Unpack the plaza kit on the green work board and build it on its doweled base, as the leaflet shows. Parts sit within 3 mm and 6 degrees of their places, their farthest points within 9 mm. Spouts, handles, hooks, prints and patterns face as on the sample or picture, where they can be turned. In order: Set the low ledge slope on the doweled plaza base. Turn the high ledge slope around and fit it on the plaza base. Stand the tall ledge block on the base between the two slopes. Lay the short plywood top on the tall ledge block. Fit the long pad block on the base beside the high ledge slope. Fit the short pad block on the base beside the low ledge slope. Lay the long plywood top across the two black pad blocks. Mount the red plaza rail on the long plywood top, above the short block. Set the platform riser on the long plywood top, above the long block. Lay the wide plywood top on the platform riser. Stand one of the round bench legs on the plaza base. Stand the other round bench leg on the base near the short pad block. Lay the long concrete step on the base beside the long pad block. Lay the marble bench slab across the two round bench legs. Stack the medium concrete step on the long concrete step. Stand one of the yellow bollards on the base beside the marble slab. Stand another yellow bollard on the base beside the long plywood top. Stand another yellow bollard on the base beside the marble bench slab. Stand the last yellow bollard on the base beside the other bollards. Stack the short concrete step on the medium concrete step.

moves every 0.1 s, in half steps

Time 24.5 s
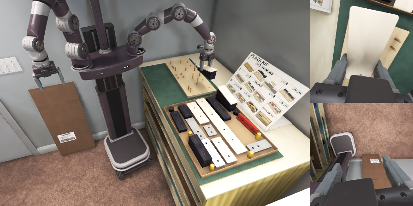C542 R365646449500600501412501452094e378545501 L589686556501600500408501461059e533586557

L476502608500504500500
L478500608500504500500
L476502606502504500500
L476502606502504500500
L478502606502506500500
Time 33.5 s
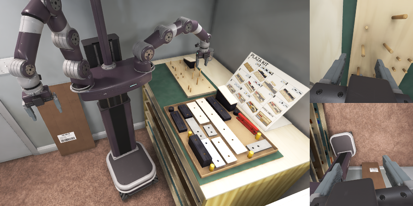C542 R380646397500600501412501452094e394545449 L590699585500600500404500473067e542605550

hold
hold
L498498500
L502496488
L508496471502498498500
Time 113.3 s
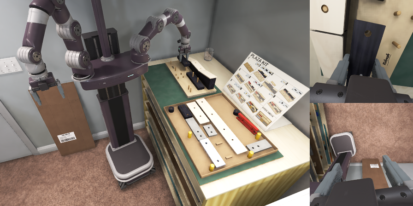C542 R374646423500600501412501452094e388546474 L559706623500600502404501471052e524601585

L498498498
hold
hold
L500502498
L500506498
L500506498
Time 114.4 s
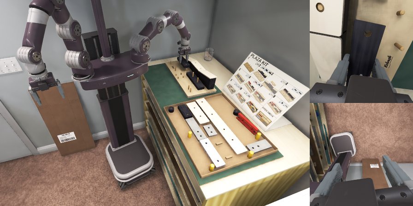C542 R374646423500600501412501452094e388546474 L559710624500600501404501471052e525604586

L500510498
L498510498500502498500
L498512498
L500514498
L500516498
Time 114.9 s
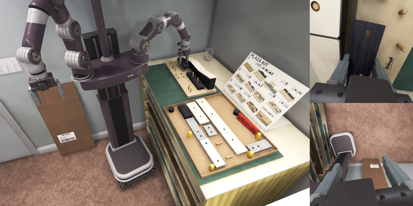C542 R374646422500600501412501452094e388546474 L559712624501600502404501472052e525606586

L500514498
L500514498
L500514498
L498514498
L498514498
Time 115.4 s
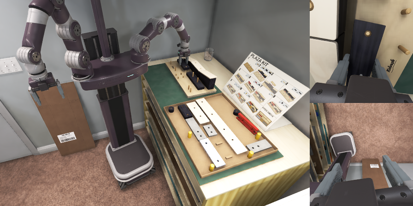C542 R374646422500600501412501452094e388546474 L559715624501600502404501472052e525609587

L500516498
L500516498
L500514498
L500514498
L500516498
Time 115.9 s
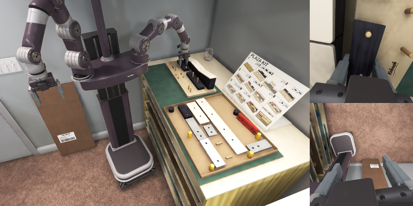C542 R374646422500600501412501452094e388546474 L559718624501600502404501472052e526611587

L500516498
L500514498
L498518498
L500522498
L500526498
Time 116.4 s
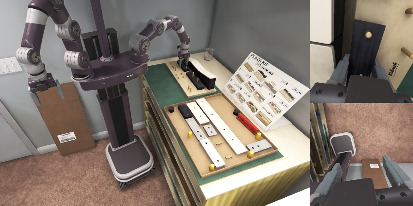C542 R373646422500600501412501452094e388546474 L559719624501600502404501472052e526613587

L500522498
L500518498
L498514498500500500500
L498508498
L498504498
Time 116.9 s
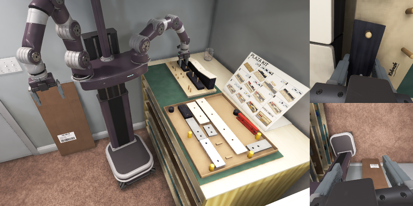C542 R374646422500600501412501452094e388546474 L559719624501600502404501472052e526612587

L500498498
hold
hold
hold
L498498498500500500510
L496498497500500500504
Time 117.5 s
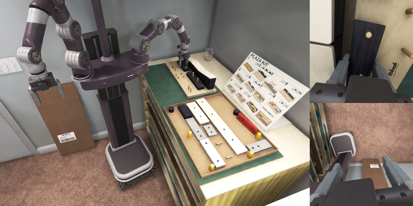C542 R374646422500600501412501452094e388546474 L559719623501600502404501472060e526611587

hold
L500498498
hold
hold
hold
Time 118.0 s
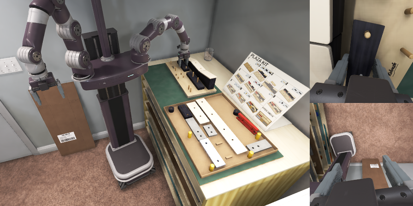C542 R374646423500600501412501452094e388546474 L559719623501600502404501472056e526611587

hold
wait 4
L499496496
hold
L499498496
hold
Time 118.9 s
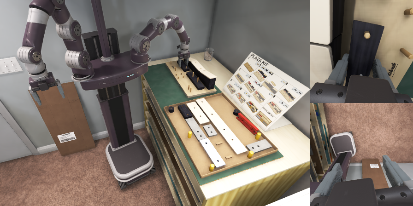C542 R374646423500600501412500452094e388546474 L559719623501600502404501472056e526611587

hold
L498486498
L498470498
L499446496
L499430492498498500488
L500426482498490500500
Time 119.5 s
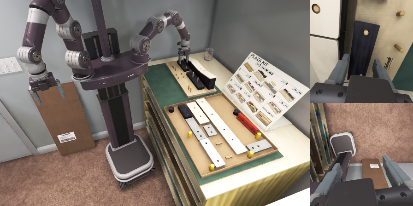C542 R374646423500600501412500452094e388546474 L559711623501600502404501472056e524603585

L504434466498480502500
L511456443500466502500
L515480419500452500500
L519494402498442500500
L520498392498436500500
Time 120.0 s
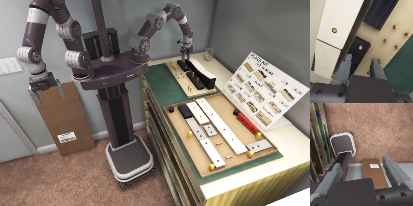C542 R374646423500600501412500452094e388546474 L562700607501600501420501440044e526590576

L521500388500432500500
L521502388500432500500
L521504386498432500500
L521506386498432500500
L521506388498432500500
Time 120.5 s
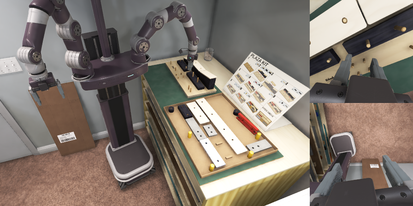C542 R374646422500600501412500452094e388546474 L568701577501600502469502405044e533585559

L521506388498432500500
L523506388498430500500
L521508386498430500500
L521510386498432498500
L521514388498432498500
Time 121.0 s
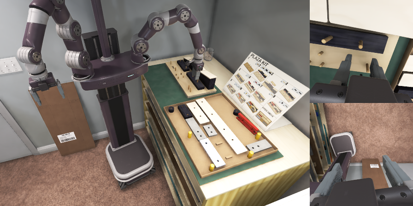C542 R374646422500600501412500452094e388546474 L574703548501600501531501405044e538586541

L521518388498432500500
L520520390498434500500
L522522390498434500500
L522522390498432498500
L520522390498432498500
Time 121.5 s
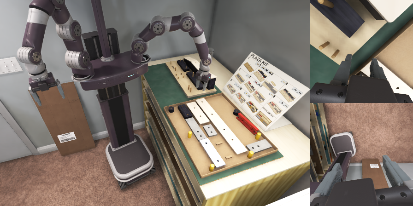C542 R374646422500600501412500452094e388546474 L579708522500600501576501435044e543592523

L520522390498434498500
L521522388498434498500
L520522390498432500500
L522520394498434500500
L519520400498438498500
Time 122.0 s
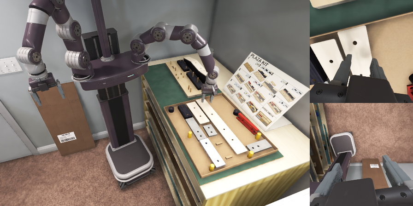C542 R374646422500600501412501452094e388546474 L585714490500600501600500497044e544603505

L517518414498448498500
L513514429498458498500
L508510453498470498500
L504508472498482498500
L502504488
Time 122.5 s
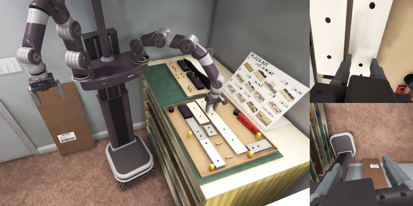C542 R374646422500600501412501452094e388546475 L588718474501600501595499531044e543612496

L500500498498498500500
hold
hold
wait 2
L498498502
L497498504
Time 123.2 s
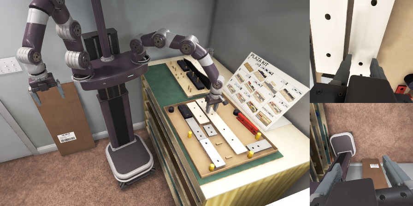C542 R374646422500600501412501452094e388546474 L588719474501600500595499532044e543612496

hold
hold
hold
L500500502
L500504502
L498506502
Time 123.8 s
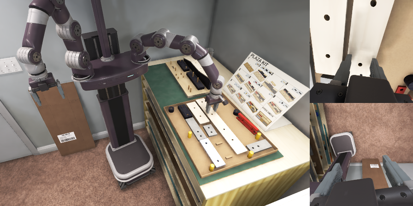C542 R374646422500600501412501452094e388546474 L588719474501600500595499532044e544613496

L498508502
L500508502
L500506502
L498504502
L498504502
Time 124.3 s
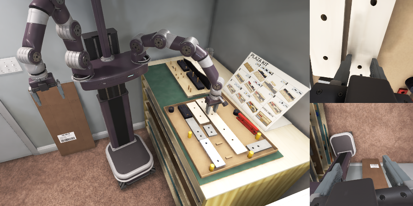C542 R374646422500600501412501452094e388546474 L588721474501600500595499532044e544615496

L500502500
L502502500
L506502499
L508502499
L506500499
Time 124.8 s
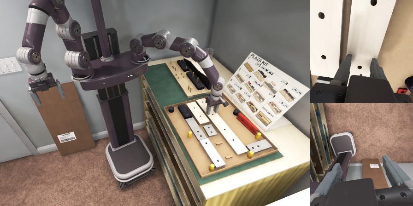C542 R374646422500600501412501452094e388546474 L590722474501600500595499532044e544616496

L500496502
L500492502
L500488502
L498488502
hold
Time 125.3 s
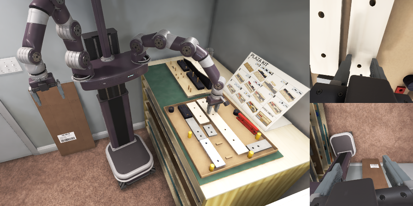C542 R374646422500600501412501452094e388546474 L590720474501600500595499532044e544615496

hold
hold
L498488502500500500530
L495480507
L488478527
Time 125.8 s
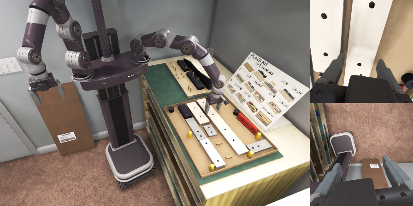C542 R374646422500600501412501452094e388546474 L590718475501600500595499532074e544613497

L482484548
L475492569
L469500583
L469502581
L473502571
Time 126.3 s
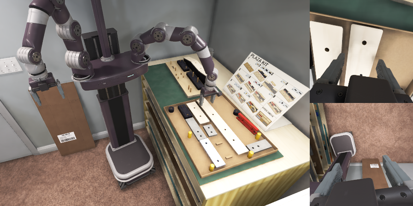C542 R374646422500600501412501452094e388546474 L583717493501600499595499532074e544604506

L479502552
L486500532
L494498515502502500500
hold
hold
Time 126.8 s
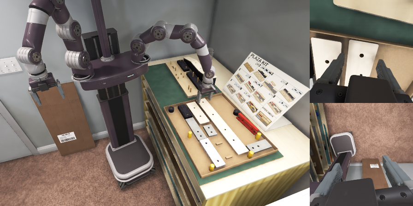C542 R374646422500600501412501452094e388546474 L581717499501600500595499531074e544602510

hold
L496506501500498500500
L496516501
L498520502
L500520502
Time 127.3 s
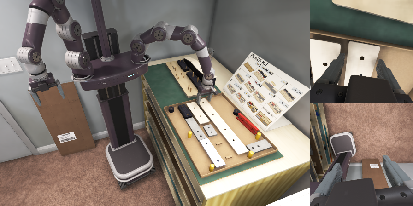C542 R374646422500600501412501452094e388546474 L581721499501600500595499532074e545604510

L498514502
L498508500
hold
hold
L498496502498500498460
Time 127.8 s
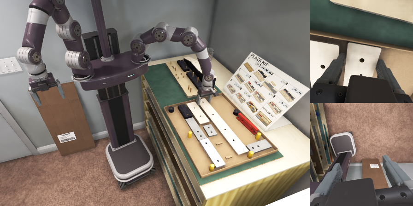C542 R374646422500600501412501452094e388546474 L581723499501600500595499532074e545606510

L498498502498500500460
L498498502500500500460
L498498502500500500490
L498498502500498500490
L498498502500498500490
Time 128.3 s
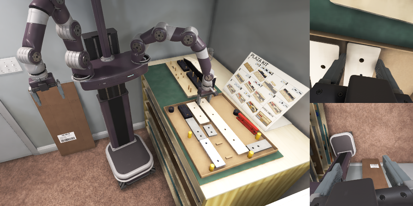C542 R374646422500600501412501452094e388546474 L581723499501600500595499532068e545606510

hold
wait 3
L500490500
L498482500
L498478500
L498480500
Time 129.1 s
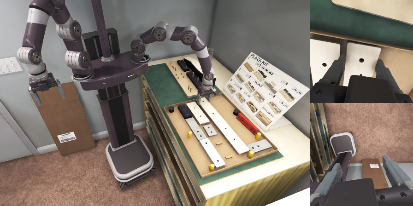C542 R374646422500600501412500452094e388546474 L581720499501600501595499532068e545604510

L498484500
hold
hold
hold
L500490502496500497500
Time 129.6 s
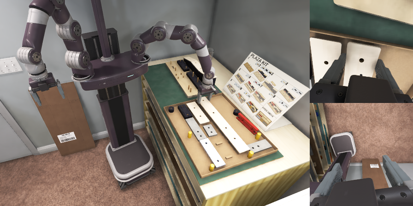C542 R374646422500600501412501452094e388546474 L581719499501600500595499532068e544603510

L497480504
L495468509
L493460519498500500500
L491458541
L486464561
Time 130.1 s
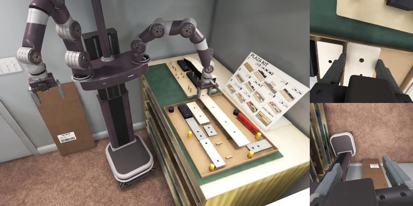C542 R374646422500600501412501452094e388546474 L580710506502600499595499532068e543595514

L482470576498500500500
Re500502500 L481472584e497466552
L483472586
L483472586500500500500
L481474586
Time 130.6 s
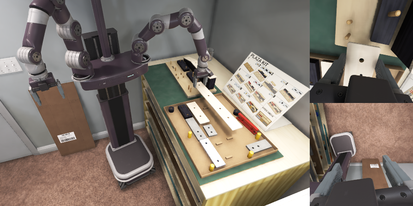C542 R374646422500600501412500452094e388546474 L576703528502600499595499531068e540586528

L481474586500500500500
L480476588
L480480588500500500500
L480482588
L480484588500500500500
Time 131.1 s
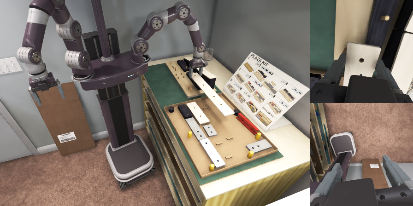C542 R374646422500600501412501452094e388546474 L572698551501600499595499530068e536582542

L482486588
L482486588500500500500
L480486588
L480486588
L482486588500500500500
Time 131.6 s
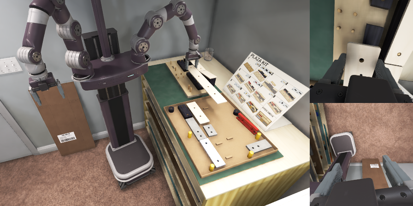C542 R374646422500600501412501452094e388546474 L567695574501600499596499530068e531581556

L482486590
L480486588
L480486588500500498500
L482486588
L481486586498500500500
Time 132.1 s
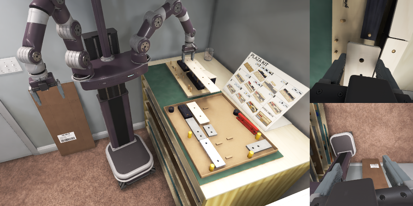C542 R374646422500600501412501452094e388546474 L563692598501600499596499529068e526582569

L483486586
L482486588500500500500
L482488588
L481488586
L481490584
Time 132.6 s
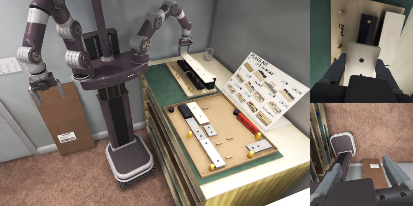C542 R374646423500600501412501452094e388546474 L558689622501600499596500528068e521588581

L481492580500502500500
L485498571
L489506557
L491522539
L495538524
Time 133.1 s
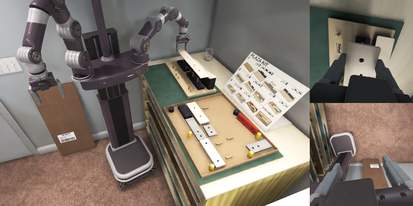C542 R374646423500600501412501452094e388546474 L555692638500600499596500527068e519599590

L497548510
L498550500
L499538496
L501522496
hold
